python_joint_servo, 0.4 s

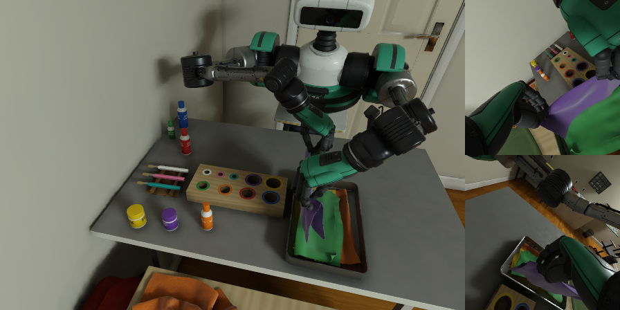R joints 110 32 -78 95 116 -73 -31, 470 24 181, 0 -1 -100, -10 99 -1, 0, tips 16 45 122, 22 57 125, 4 55 124, -13 51 121, -28 53 109. L joints 98 9 -43 45 83 -95 -52, 645 40 181, -1 0 -100, -9 100 0, 0, tips 16 -42 123, 21 -55 126, 4 -54 125, -13 -49 122, -28 -51 109. Torso joints 165. Base. Camera 1112 10 630, -75 -24 -61, -31 95 1
right.servo_j([1.919, 0.558, -1.369, 1.666, 2.026, -1.275, -0.541])
right.gripper.move(0.000)
right.move_thumb(0.016, 0.045, 0.122)
right.move_index(0.022, 0.057, 0.125)
right.move_middle(0.004, 0.055, 0.124)
right.move_ring(-0.013, 0.051, 0.121)
right.move_little(-0.028, 0.053, 0.109)
left.servo_j([1.706, 0.162, -0.756, 0.785, 1.448, -1.666, -0.901])
left.gripper.move(0.000)
left.move_thumb(0.016, -0.042, 0.123)
left.move_index(0.021, -0.055, 0.126)
left.move_middle(0.004, -0.054, 0.125)
left.move_ring(-0.013, -0.049, 0.122)
left.move_little(-0.028, -0.051, 0.109)
torso.move(0.165)
base.move(0.000, 0.000, 0.000)

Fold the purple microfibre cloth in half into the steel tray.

right.servo_j([1.940, 0.532, -1.386, 1.654, 2.005, -1.300, -0.515])
right.move_thumb(0.017, 0.057, 0.117)
right.move_index(0.021, 0.046, 0.121)
right.move_middle(0.004, 0.052, 0.123)
right.move_ring(-0.013, 0.052, 0.121)
right.move_little(-0.028, 0.054, 0.109)
left.servo_j([1.686, 0.174, -0.737, 0.801, 1.466, -1.656, -0.930])
left.move_thumb(0.017, -0.058, 0.117)
left.move_index(0.020, -0.043, 0.121)
left.move_middle(0.005, -0.051, 0.123)
left.move_ring(-0.013, -0.050, 0.122)
